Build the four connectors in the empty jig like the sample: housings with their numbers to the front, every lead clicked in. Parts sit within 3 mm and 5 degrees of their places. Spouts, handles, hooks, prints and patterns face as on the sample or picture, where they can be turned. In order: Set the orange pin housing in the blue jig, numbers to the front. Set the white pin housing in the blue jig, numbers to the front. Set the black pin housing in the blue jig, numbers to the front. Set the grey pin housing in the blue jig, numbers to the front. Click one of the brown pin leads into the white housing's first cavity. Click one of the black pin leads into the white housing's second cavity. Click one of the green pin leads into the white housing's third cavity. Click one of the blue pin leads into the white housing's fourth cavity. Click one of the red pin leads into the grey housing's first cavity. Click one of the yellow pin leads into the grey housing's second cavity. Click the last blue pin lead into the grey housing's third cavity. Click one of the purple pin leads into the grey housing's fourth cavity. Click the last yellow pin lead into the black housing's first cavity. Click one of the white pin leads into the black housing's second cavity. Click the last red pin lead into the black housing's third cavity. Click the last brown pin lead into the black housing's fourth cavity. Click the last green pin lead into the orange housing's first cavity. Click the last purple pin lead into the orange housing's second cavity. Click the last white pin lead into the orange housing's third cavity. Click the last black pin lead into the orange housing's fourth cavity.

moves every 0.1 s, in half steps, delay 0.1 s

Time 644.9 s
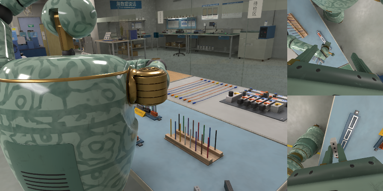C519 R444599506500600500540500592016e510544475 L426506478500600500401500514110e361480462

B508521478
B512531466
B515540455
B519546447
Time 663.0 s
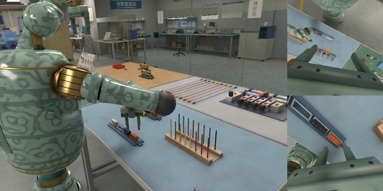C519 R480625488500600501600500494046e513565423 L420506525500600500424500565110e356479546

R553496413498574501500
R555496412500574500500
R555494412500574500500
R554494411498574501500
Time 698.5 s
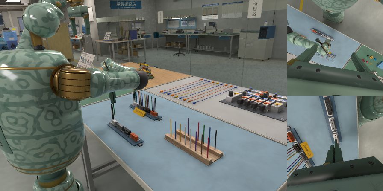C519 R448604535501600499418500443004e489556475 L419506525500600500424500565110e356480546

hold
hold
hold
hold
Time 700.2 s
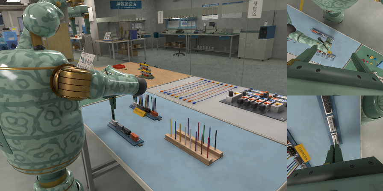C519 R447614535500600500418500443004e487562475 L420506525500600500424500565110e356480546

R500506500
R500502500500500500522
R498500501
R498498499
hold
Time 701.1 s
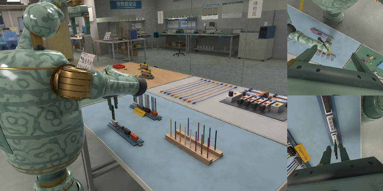C519 R447614535500600500418500442026e488562474 L420506525500600500424500565110e356480546

R503458497
R520440488
R539436477
R560458461
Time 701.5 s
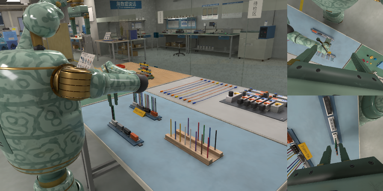C519 R448608534500600500418500442026e490557474 L420506525500600500424500565110e356480546

R577484450
R589498445
R590500442
R586502443
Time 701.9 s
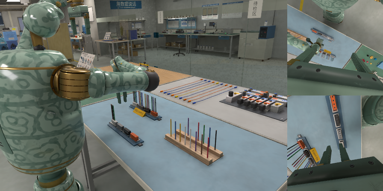C519 R465601524500600501418501442026e502554461 L420506525500600500424500565110e356480546

R586502443
R587500445
R589500445
R587500445
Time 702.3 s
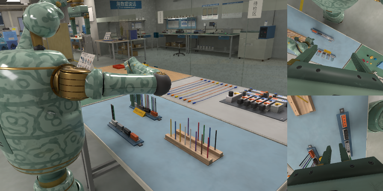C519 R485601511500600501418501442026e512552444 L420506525500600500424500565110e356480546

R585502446498500499500
R589500445
R587500445
R589500445
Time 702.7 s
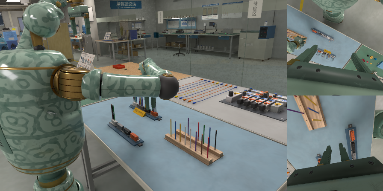C519 R504601499500600500418500442026e516550427 L420506525500600500424500565110e356480546

R587502445
R583506446
R577514450
R551530467
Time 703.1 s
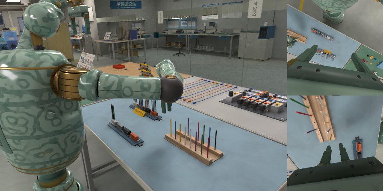C519 R522602488500600500418500442026e517548414 L420506525500600500424500565110e356480546

R526542482
R509534494
R502516499
R498504501
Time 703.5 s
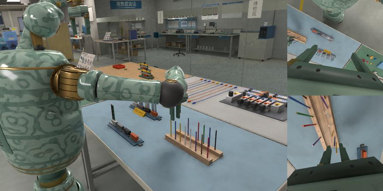C519 R532609482500600500418500442026e517551410 L420506525500600500424500565110e356480546

hold
R498500501
hold
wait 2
R502516499
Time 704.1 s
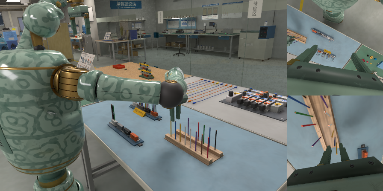C519 R532610482500600500418500443026e517551411 L420506525500600500424500565110e356480546

R504532499
R504536499
R502530499
R500516500
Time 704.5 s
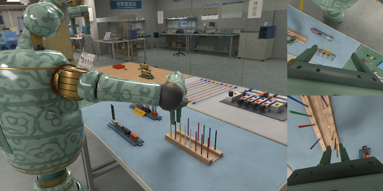C519 R532616482500600500418500443026e516554411 L420506525500600500424500565110e356480546

hold
hold
R499500498500500500474
hold
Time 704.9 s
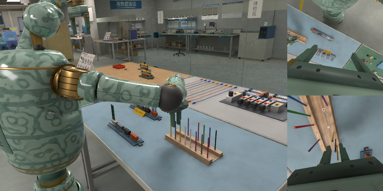C519 R532618482500600500418500443026e516555411 L420506525500600500424500565110e356480546

hold
hold
hold
hold
R500480500
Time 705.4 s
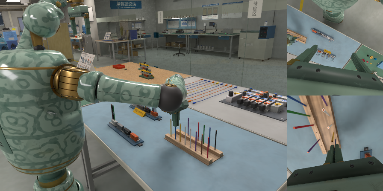C519 R532618482500600500418500443004e516555411 L420506525500600500424500565110e356480546

R500458500
R500434500
R498418501
R498406501
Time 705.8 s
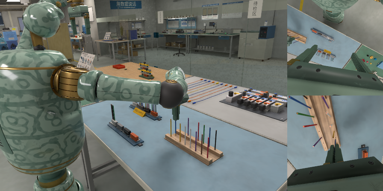C519 R533607482500600501418501443004e517551411 L420506525500600500424500565110e356480546

R495400504
R480402512498500501500
R461416523
R438448538
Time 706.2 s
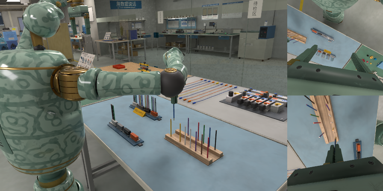C519 R529586484500600500418500442004e518542412 L420506525500600500424500565110e356480546

R420480549
R413504553
R410518551
R410522551502500501500
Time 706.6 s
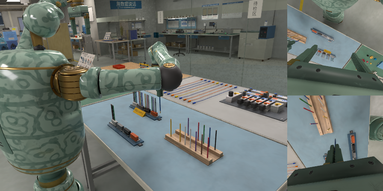C519 R512583495501600499418500442004e518540422 L420506525500600500424500565110e356480546

R414520550
R412522551
R411522553
R413522553
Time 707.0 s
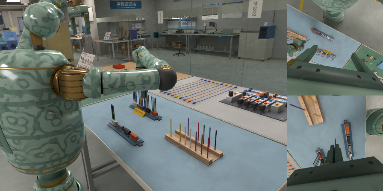C519 R495587505500600500418500442004e515545436 L420506525500600500424500565110e356480546

R412522551
R412520551
R412520551
R414522550
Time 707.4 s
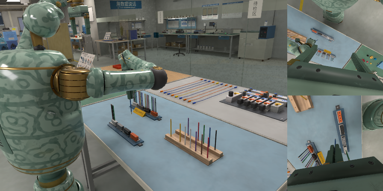C519 R475592517501600499418500442004e508549453 L420506525500600500424500565110e356480546

R412522551
R416528550
R427536545502500501500
R450544528
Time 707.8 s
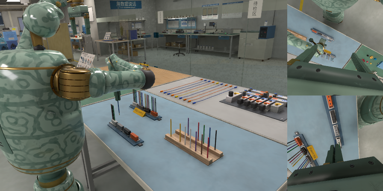C519 R454599529501600499418500442004e497553469 L420506525500600500424500565110e356480546

R478548512
R495534504
R500518500
hold
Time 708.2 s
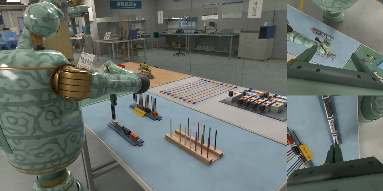C519 R449607532500600500418500443004e491559473 L420506525500600500424500565110e356480546

hold
hold
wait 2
R499506498
R499514498
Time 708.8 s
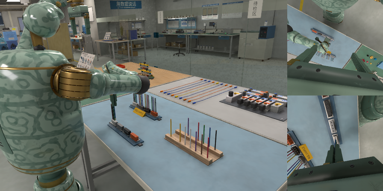C519 R449608532500600500418500443004e491559473 L420506525500600500424500565110e356480546

R500514500
R500510500
R499512498
R499516498
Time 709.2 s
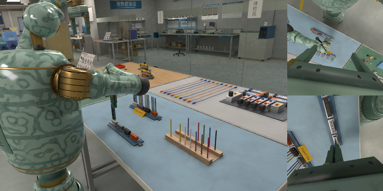C519 R449611532500600500418500443004e490561472 L420506525500600500424500565110e356480546

R500518500
R500518500
R499516498
R499512498
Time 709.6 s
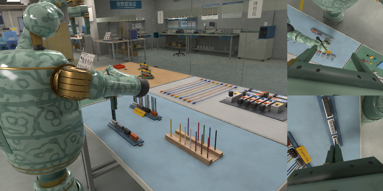C519 R449614532500600500418500443004e490563472 L420506525500600500424500565110e356480546

R500512500
hold
hold
R500506500
R499500498500498500522
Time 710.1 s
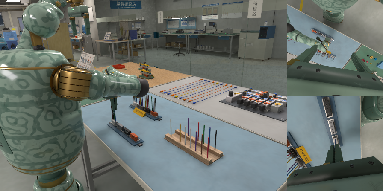C519 R449614532500600500418500443004e490563472 L420506525500600500424500565110e356480546

hold
hold
R500498500
hold
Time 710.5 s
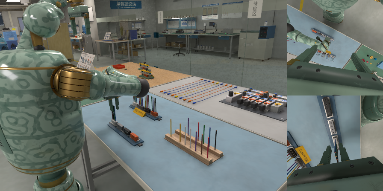C519 R449614532500600500419500442026e490563472 L420506525500600500424500565110e356480546

hold
hold
R499480498
R501458498
R518442491
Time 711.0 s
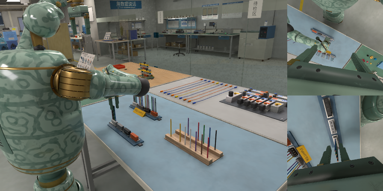C519 R449613532500600500419500442026e490562472 L420506525500600500424500565110e356480546

R540436479
R565458466
R585484456
R591496452
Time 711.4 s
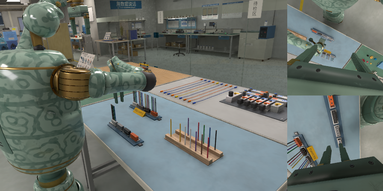C519 R460601526500600501419501442026e498555467 L420506525500600500424500565110e356480546

R590500450
R591500452
R593500452
R593502452
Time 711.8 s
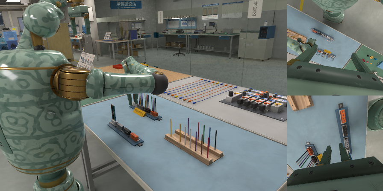C519 R481601516500600501419500442026e509553451 L420506525500600500424500565110e356480546

R591502452498502499500
R591500452
R591500452
R591500452
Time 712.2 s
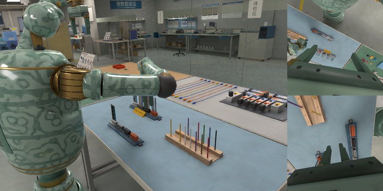C519 R502601505500600500418500442026e515551435 L420506525500600500424500565110e356480546

R591500452
R593500452
R591500452
R591500452
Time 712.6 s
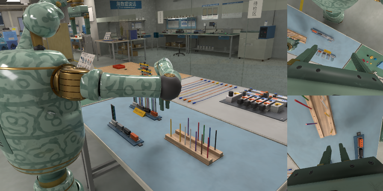C519 R522601494500600500418500442026e517549423 L420506525500600500424500565110e356480546

R591500454
R591500454
R591502452
R591506452498500499500
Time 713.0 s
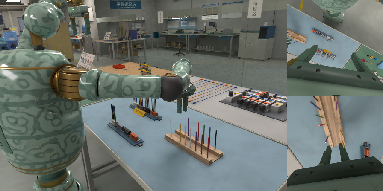C519 R543601484499600501418500442026e518547416 L420506525500600500424500565110e356480546

R582514457
R557530472
R527542486
R507532496
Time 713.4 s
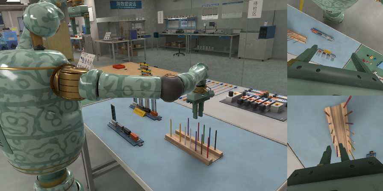C519 R558607476499600500418499443026e517548416 L420506525500600500424500565110e356480546

R500516500
R498506501
hold
hold
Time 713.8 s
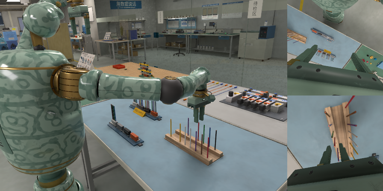C519 R559610476500600500418500443026e517550416 L420506525500600500424500565110e356480546

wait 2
R502516499
R504532501
R502536501
R500530500
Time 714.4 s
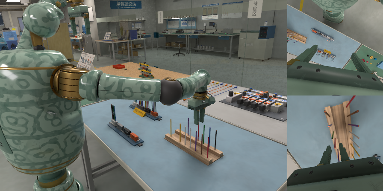C519 R559614476500600500418500443026e517552417 L420506525500600500424500565110e356480546

R499516498
hold
hold
R500498500500500500474
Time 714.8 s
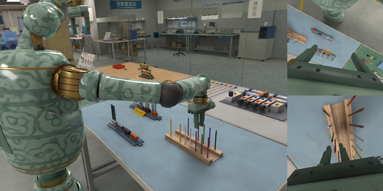C519 R559618476500600500418500443026e517554418 L420506525500600500424500565110e356480546

hold
hold
hold
hold
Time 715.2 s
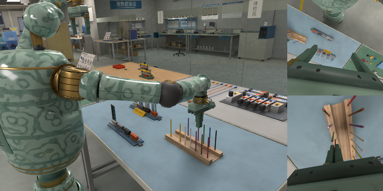C519 R559618476500600500418500443004e517554418 L420506525500600500424500565110e356480546

hold
R500480500
R500458500
R500432500
R498412499
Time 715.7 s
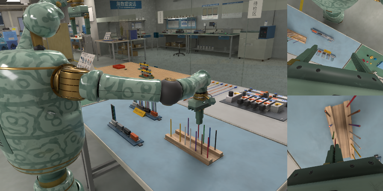C519 R560612476500600500418500443004e517551418 L420506525500600500424500565110e356480546

R496398499500500500500
R492396502
R474404511
R451420524
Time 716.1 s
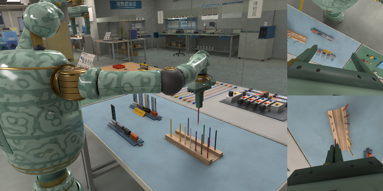C519 R558590477500600500418501442004e518542416 L420506525500600500424500565110e356480546

R425450535
R408484542
R403506545
R403518545
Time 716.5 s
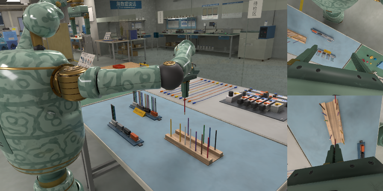C519 R541581485501600500418501442004e518537416 L420506525500600500424500565110e356480546

R401522546502500501500
R401520546
R401520546
R401520546
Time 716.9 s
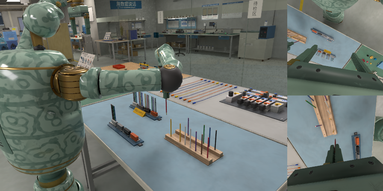C519 R519585495501600500418501443004e518541421 L420506525500600500424500565110e356480546

R401520546
R402518543
R402518543
R403518545
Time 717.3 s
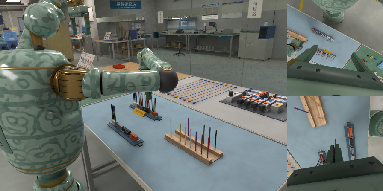C519 R498590505501600500418500443004e516545434 L420506525500600500424500565110e356480546

R403520545
R404520545502500501500
R402518543
R404518543
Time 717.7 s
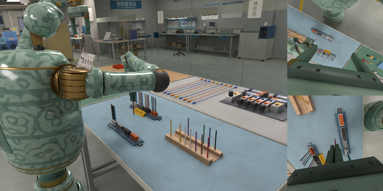C519 R476595515501600500418500443004e510550449 L420506525500600500424500565110e356480546

R406524542
R414532540
R441542527
R470548512
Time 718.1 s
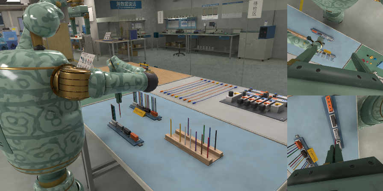C519 R456601524501600499418500443004e500555465 L420506525500600500424500565110e356480546

R490536503
R500520500
hold
R500502500
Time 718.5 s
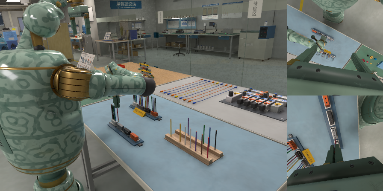C519 R454608525500600500418500443004e497560466 L420506525500600500424500565110e356480546

hold
hold
R499498498
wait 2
R499504498
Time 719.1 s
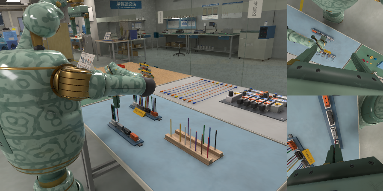C519 R454608525501600500418500443004e497560466 L420506525500600500424500565110e356480546

R499510498
R499512498
R499512498
R499514498
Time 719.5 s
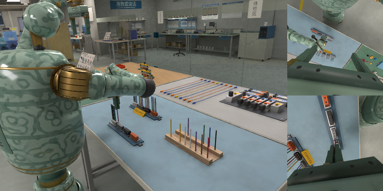C519 R454610525501600500418500443004e497561466 L420506525500600500424500565110e356480546

R499516498
R499516498
R498518501
R498516501
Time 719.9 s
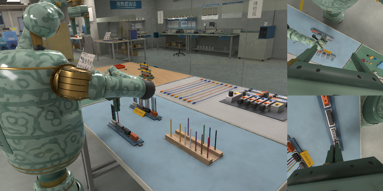C519 R454613525501600500418501443004e496563465 L420506525500600500424500565110e356480546

R499510498501498502500
R499510498
hold
hold
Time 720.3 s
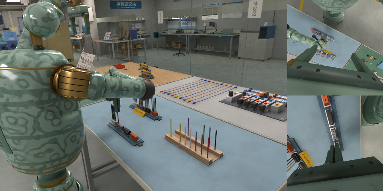C519 R454614525500600501418501442004e496564465 L420506525500600500424500565110e356480546

R498506499
R498500499498500501522
hold
hold
hold
